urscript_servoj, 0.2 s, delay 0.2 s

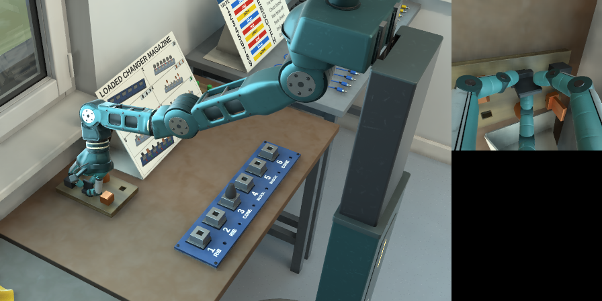R joints -8 48 35 21 -95 35, 634 114 58, 35 0 -94, 80 -51 30, 22, tips 0 -21 151, 16 9 150, -16 9 150. Torso joints 678. Base. Camera -282 1099 1264, 34 -69 -63, -88 -48 5
servoj([-0.1474, 0.8456, 0.6066, 0.3696, -1.6557, 0.6194])
rq_move(216)
set_thumb([0.000, -0.021, 0.151])
set_index([0.016, 0.009, 0.150])
set_middle([-0.016, 0.009, 0.150])
set_torso([0.678])
set_base([0.000, 0.000, 0.0000])

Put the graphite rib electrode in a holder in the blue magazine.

servoj([-0.1473, 0.8489, 0.5973, 0.3698, -1.6489, 0.6168])
rq_move(204)
set_thumb([0.000, -0.023, 0.152])
set_index([0.020, 0.012, 0.153])
set_middle([-0.020, 0.012, 0.153])
set_base([0.000, 0.000, -0.0004])
